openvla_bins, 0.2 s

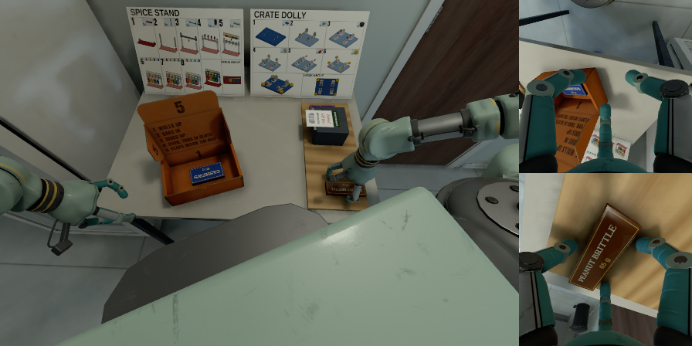R 277 37 724, 0 49 87, 5 -87 49, 87, tips 0 -50 147, 46 26 147, -45 26 146. L -347 92 560, 29 31 91, -79 61 4, 60, tips 0 38 147, 33 -19 147, -33 -19 147. Base. Head -23 60. Camera 674, 0 -49 -87

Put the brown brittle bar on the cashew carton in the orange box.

128 128 128 128 128 128 124 128 131 128 128 128 128 129 128 128 128 128 128 128 128 128 109 128 128 128 128 128 128 128 128 128 128 128 128 128 128
